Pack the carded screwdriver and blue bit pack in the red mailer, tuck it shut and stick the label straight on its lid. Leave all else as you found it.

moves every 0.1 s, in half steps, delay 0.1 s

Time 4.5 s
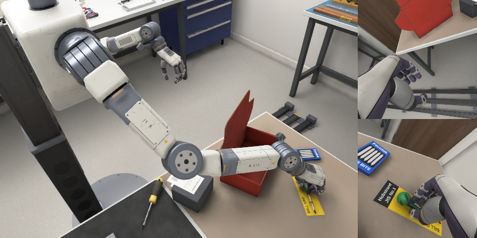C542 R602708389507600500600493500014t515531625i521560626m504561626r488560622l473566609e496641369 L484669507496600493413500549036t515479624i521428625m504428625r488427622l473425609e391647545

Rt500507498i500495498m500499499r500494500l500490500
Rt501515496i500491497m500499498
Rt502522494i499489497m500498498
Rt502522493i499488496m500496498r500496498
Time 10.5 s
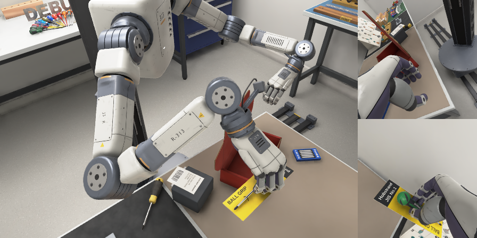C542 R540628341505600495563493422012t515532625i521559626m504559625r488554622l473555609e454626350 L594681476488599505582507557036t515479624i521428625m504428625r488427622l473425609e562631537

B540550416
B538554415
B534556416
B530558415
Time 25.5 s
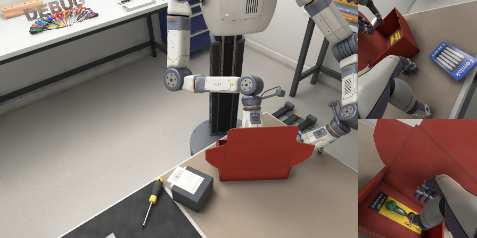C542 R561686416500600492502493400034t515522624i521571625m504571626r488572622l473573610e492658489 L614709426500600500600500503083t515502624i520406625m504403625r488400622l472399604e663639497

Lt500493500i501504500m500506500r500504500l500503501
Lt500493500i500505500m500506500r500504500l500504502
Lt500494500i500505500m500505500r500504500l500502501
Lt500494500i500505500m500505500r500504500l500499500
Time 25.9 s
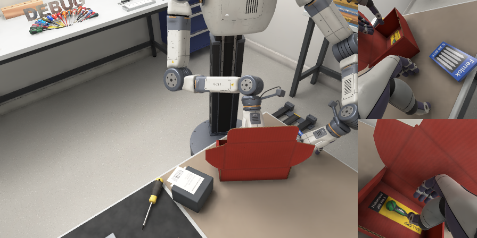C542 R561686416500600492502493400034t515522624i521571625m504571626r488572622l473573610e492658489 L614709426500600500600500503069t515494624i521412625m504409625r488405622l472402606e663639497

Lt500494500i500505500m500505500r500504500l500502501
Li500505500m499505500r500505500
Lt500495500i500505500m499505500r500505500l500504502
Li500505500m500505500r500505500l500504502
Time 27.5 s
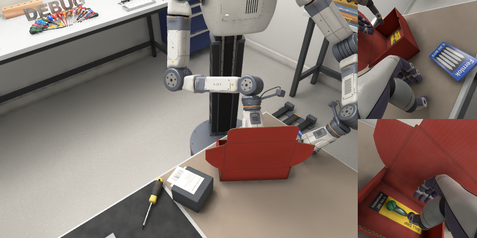C542 R561686416500600492502493400034t515522624i521571625m504571626r488572622l473573610e492658489 L614709426500600500600500503035t515484624i521436625m504432625r487429622l472424609e663639497

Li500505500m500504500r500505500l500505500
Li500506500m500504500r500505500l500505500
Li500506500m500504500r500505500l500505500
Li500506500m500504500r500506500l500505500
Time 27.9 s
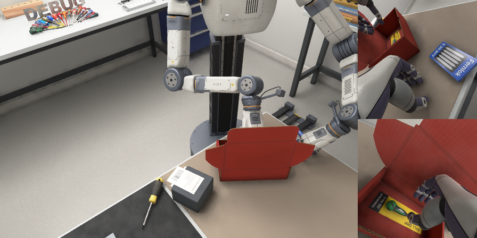C542 R561686416500600492502493400034t515522624i521571625m504571626r488572622l473573610e492658489 L614709426500600500600500503029t515484624i521443626m504437625r487436622l472430609e663639497

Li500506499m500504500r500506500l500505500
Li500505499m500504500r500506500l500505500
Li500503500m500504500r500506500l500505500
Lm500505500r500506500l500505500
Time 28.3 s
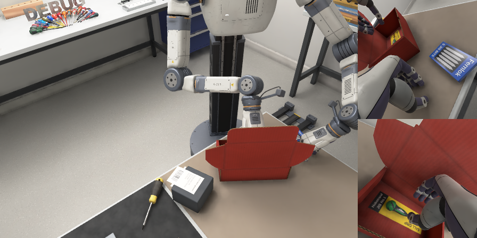C542 R561686416500600492502493400034t515522624i521571625m504571626r488572622l473573610e492658489 L614709426500600500600500503023t515484624i521449625m504442625r487443622l472436609e663639497

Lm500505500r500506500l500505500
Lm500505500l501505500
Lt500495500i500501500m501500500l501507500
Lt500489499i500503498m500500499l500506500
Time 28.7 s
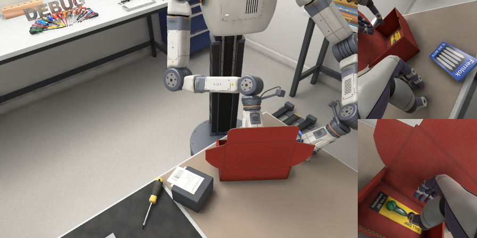C542 R561686416500600492502493400034t515522624i521571625m504571626r488572622l473573610e492658489 L614709426500600500600500503020t515483624i521449626m504447625r487449622l473443609e663639497

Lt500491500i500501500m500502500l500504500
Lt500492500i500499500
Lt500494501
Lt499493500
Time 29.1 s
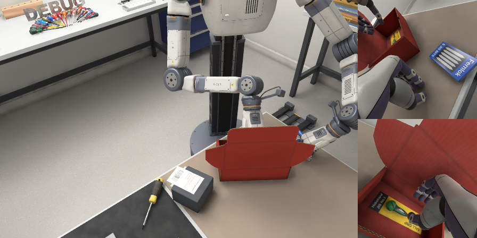C542 R561686416500600492502493400034t515522624i521571625m504571626r488572622l473573610e492658489 L614709426500600500600500503007t516472624i520452625m504449625r487449622l472447609e663639497

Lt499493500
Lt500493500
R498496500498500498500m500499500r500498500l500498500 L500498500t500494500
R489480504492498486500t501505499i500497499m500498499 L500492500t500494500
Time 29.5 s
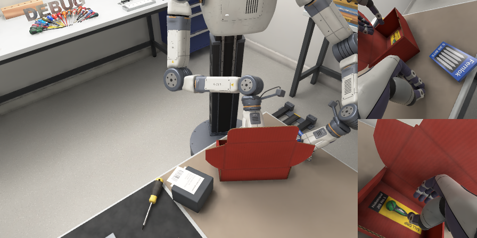C542 R561685416500600492502492400034t515522624i521571625m504571626r488572622l473573610e492658489 L614709426500600500600500503000t515465625i520453624m504449625r487449622l472447609e663639497

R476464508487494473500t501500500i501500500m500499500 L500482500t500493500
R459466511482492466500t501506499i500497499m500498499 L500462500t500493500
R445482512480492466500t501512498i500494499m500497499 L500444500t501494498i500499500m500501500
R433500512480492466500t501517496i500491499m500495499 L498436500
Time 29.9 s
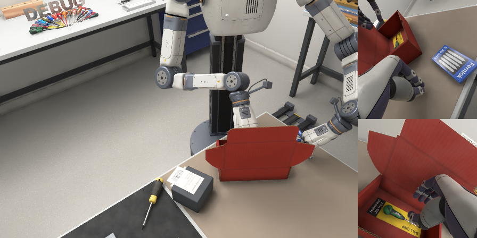C542 R554680418521596481504480402024t516529623i521568624m504568625r488570622l473572610e477659499 L614702426500600500600500502000t514461625i521452625m504449625r487449622l472447609e665637498

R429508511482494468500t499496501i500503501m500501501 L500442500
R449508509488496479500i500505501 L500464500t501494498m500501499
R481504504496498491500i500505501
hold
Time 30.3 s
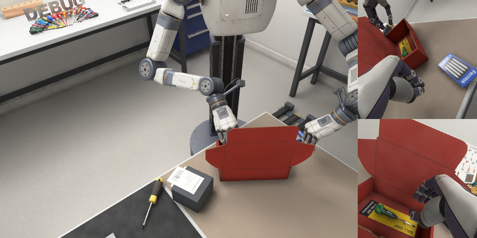C542 R545680419536590474503471404027t515527624i521569625m504569625r488570622l473572610e464657509 L614694426500600500600500503000t514462625i520452625m504451625r487449622l472447609e668635498

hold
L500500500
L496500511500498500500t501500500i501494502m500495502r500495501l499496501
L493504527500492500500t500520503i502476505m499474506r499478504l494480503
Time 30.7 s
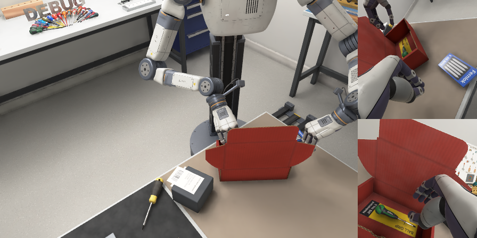C542 R545680419536590474503471404029t515525624i521569625m504569625r488570622l473572610e464657509 L614694427500600500600500503000t514462624i521451625m504450625r487448622l472446610e668635498

L490508541500486500500t500542501i502454502m499456504r498455502l497463499
L489508545500486500500t500548498i500453499m500456500r500455499l501458493e525496541
L489508547500486500500r502469496l503473493e525494539
L489508547500486500500i499480495m501483496r502484496l502487494
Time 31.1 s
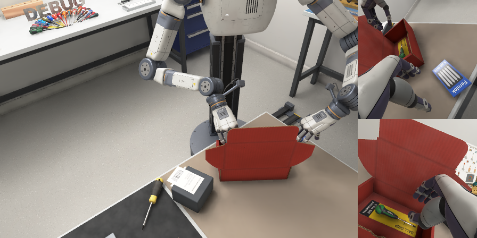C542 R545680419536590474503471404029t515525624i521569625m504569625r488570622l473572610e464657509 L612696436500600500599500513090t515508624i522404627m504402628r487400623l470402606e673635506

L487510544500486500500l502493496
L487508544500486500500i500494498r500497499
L489508545500486500500
L489508545500486500500
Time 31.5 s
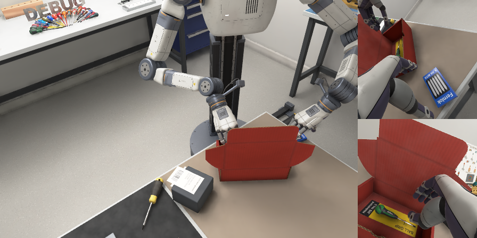C542 R545680419536590474503471404029t515525624i521569625m504569626r488570622l473572610e464657509 L610698445500600500597500522096t515512623i521396625m504394625r488393621l472396602e677634515

L491506535500488500500
L494504519
hold
hold
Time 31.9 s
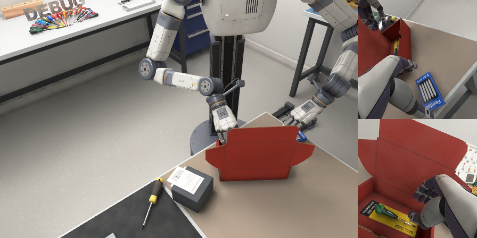C542 R545680419536590474503471404029t515525624i521569625m504569625r488570622l473572610e464657509 L609699450500600500596500528096t515512623i521396625m504394625r488393621l472395602e678633519

hold
hold
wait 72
L500522500
L498544502502500498500
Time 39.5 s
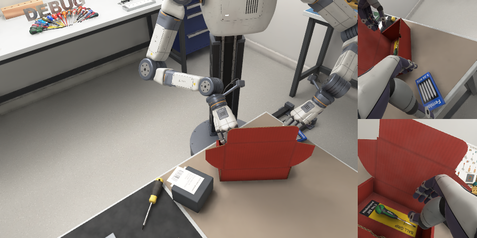C542 R545680419536590474503471404029t515525624i521569625m504569625r488570622l473572610e464657509 L609700449500600500596500528096t515512623i521396625m504394625r488393621l472395602e678634518

L498550502
L500542500500500498500
L502530500
L500520500
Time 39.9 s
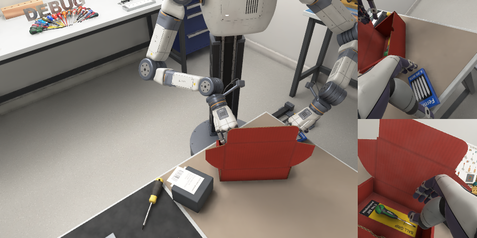C542 R545681419536590474503471404029t515525624i521569625m504569626r488570622l473572610e464657509 L609709450501600501596498528096t515512623i521396625m504394625r488393621l472395602e675637518

hold
L500504500
hold
Lt500489502i500505501m500506500r500507500l500504502
Li500505501m500510500r500511500l500508504
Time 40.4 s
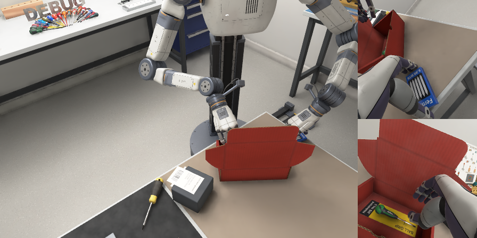C542 R545680419536590474503471404029t515525624i521569625m504569626r488570622l473572610e464657509 L608709450501600500596499528096t515512623i521396625m504394625r488393621l472396602e674638518

Li500503500m500505500r500505500l500507504
Lt500499500i500495498m500506500r500504500
Lt500494501i500497499m500501500
Lt501486502i500501500m500503501
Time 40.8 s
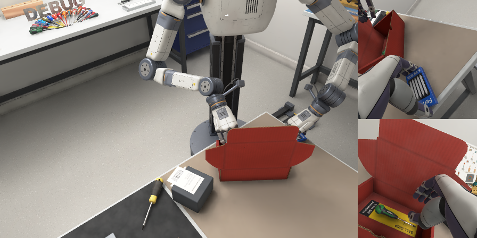C542 R545681419536590474503471404029t515525624i521569625m504569626r488570622l473572610e464657509 L608710450501600500596499528091t515506624i521401626m504400625r488401621l472403606e674638518

Lt501479502i500506502m500504501
Lt501479502i500508502m500505501r500504501
Lt500480501i500509502m500506500
Li500510502
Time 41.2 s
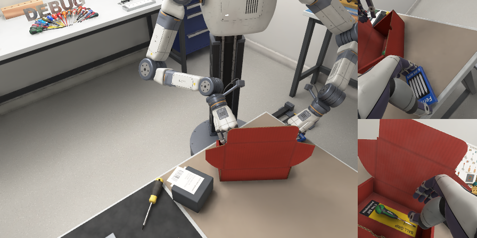C542 R545680419536590474503471404029t515525624i521569625m504569625r488570622l473572610e464657509 L608710450501600500596499528086t515502625i521400626m504401625r488402622l472403606e674638518

Lt499482501
Lm500506501
hold
hold
R465506503492498486500e456482528 L502494500
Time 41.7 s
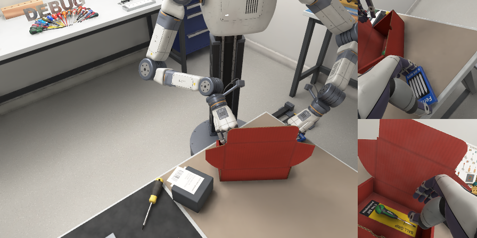C542 R545680419536590474503471404029t515525624i521569625m504569625r488570622l473572610e464657509 L608709450501600500596499528086t515502625i521401626m504401625r488402622l472403606e674638518

R429514509485494473500 L502484500
R408516515482492466500 L500464500
R414514514482492468500 L498446500
R446508508488496479500 L500432500
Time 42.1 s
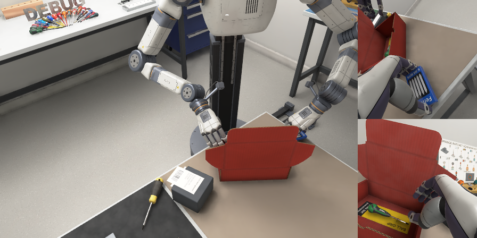C542 R530683421554577467501460408029t515525624i521569625m504569626r488570622l473572610e449650521 L608703450501600500596499527086t515502625i521401626m504402625r488402622l472403606e676635518

R481504503 L500422498
L489412492500506500500
L472410485500512500500
L442434473500516500500
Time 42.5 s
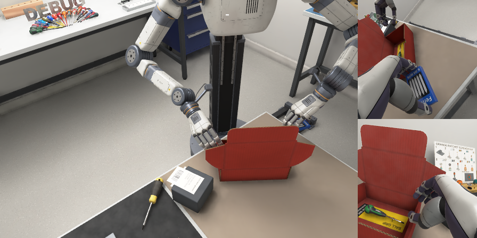C542 R528683421557574465500458409029t515525624i521569625m504569626r488570622l473572610e448649524 L606686448502600500597498524086t515502625i521401626m504402625r488402622l472403606e679630515

L418464462502516500500
L403490453502514500500
L401500451500514500500t498482501m500505500
L401504453500514502500
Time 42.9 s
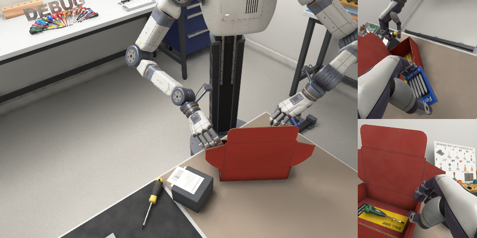C542 R528683421557575465500458409029t515525624i521569625m504569626r488570622l473572610e449649524 L588682440502600501599498513086t515502625i521401626m504402625r488402622l472403606e666637499

R500500502 L401504453500514502500
L401504453500512500500
L403504453498512500500
L401504453498512502500
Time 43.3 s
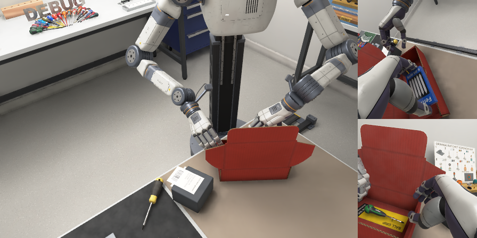C542 R528683421557575465500458409029t515525624i521569625m504569626r488570622l473572610e449649524 L567683430501600501600499504086t514502625i521401626m504402625r488402622l472403606e648641485

L409504456500512502500
L440500470500508500500
hold
hold
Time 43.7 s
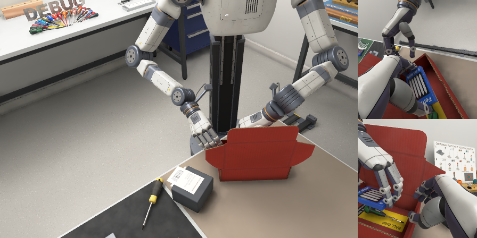C542 R528683421557574465500458409029t515525624i521569625m504569626r488570622l473572610e449649524 L554683424501600501600499498086t514502625i521401626m504402625r488402622l472403606e636640476

hold
hold
L499544504
L499584506
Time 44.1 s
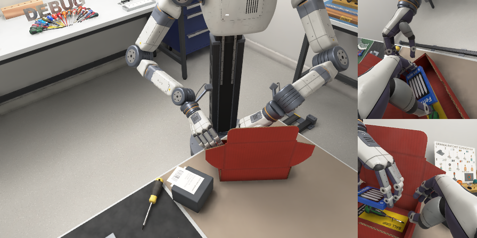C542 R528683421557575465500458409029t515525624i521569625m504569626r488570622l473572610e449649524 L555685424501600500600499498086t514502625i521401626m504402625r488402622l472403606e636641477

L500600510
R500500500 L500584508
L500568508
L499552504
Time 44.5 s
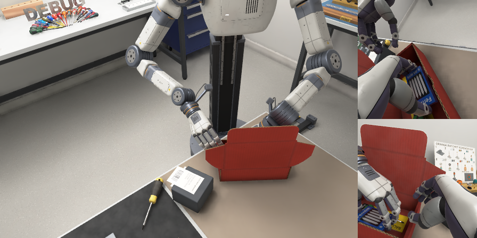C542 R528683421557575465500458409029t515525624i521569625m504569626r488570622l473572610e448649524 L555703426501600501600499498086t514502625i521401626m504402625r488402622l472403606e632646482

L499536504
L500520502t500487501i500507501m500504500r500503500
L502508500t500496500i500502500m500501500r500501500
Lt500501500i500499500m500499500r500499500l500499500
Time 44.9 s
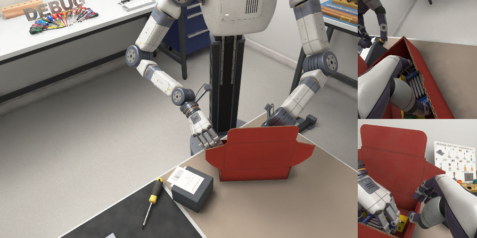C542 R528683421557575465500458409029t515525624i521569625m504569626r488570622l473572610e448649524 L555708426501600500600499498087t514503624i521401626m504402625r488402621l472403606e631647483

Lt500503500i500496499m500496500r500497500l500497499
Lt500503500m500495500r500496500l500496498
Lt500502500r500496500
Li500497499
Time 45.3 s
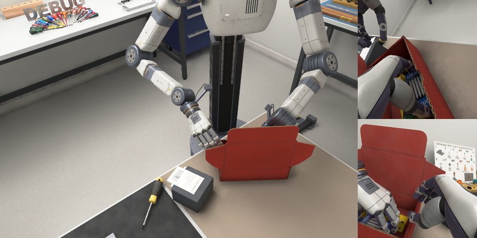C542 R528683421557575465500458409029t515525624i521569625m504569626r488570622l473572610e448649524 L555709426501600500600499498095t514507624i521399626m504396625r487397622l472400604e631647483

hold
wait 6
L498486500
L498468498
L501444494t500501500i500499500r500499500l500499499
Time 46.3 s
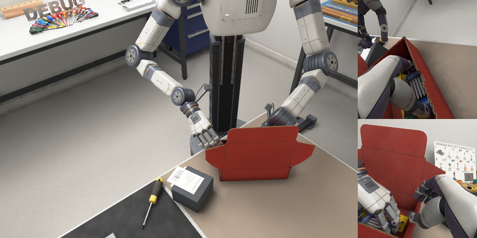C542 R528683421557575465500458409029t515525624i521569625m504569626r488570622l473572610e448649524 L555706426501600500600499498095t514507624i521399626m504396625r487397622l472400604e632646482

L501426492t500502500l500498499
L500414492t501502500
L499416496500498500500t501493500i500503500m500507500r500506500l500501501
L495434505495486503500t501487500i500511500m500513500r500512500l500508504
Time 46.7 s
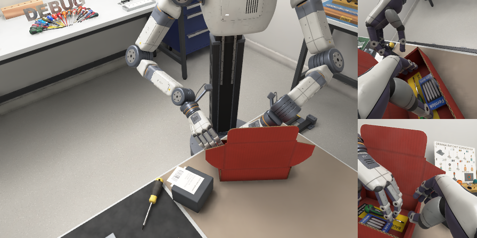C542 R528683421557574465500458409029t515525624i521569625m504569626r488570622l473572610e448649524 L555689425501600500600499499094t515507624i521399626m504398625r487397622l472398604e635642479

L493452517493472507500t500488500i500511500m500513500r500512500l500509504e533504520
L494460521492466509500t500489499i500510499m500512500r500512500l500509504
L499456518492464509500t500487500i500510500m500512500r500512500l500509502
L506450511492464511500t500486500i500511500m500512500r500512500l500516502
